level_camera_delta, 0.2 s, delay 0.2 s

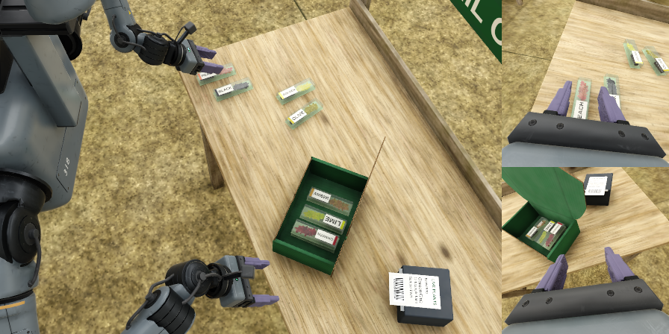R 11 1129 335, 72 67 17, 23 0 -97, 70. L -133 1222 1030, 73 62 30, 38 0 -93, 50. Base. Camera 1289, -2 88 48, 100 2 0

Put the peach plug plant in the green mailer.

R500500500 L534538512500501500497 B500500500
